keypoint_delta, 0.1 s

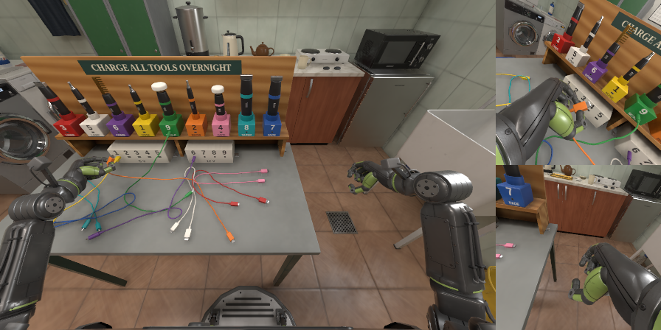R 338 442 346, -42 89 17, 28 -5 96, 17, tips 17 25 107, 17 69 107, 6 44 74, -10 40 66, -21 39 60. L -473 409 410, 51 40 77, 83 1 -55, 6, tips 18 -32 107, 18 -60 109, 7 -46 61, -10 -43 56, -22 -42 50. Base. Head 0 46. Camera 556, 0 72 70, 100 0 0

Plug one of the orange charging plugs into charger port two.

R500500500499500496501500505t500500500i500500500m500500499r500500500l500500499 L487503493464507521471507509t500490494i502513492m500500500r500500500l501501500 B500500500 E499500
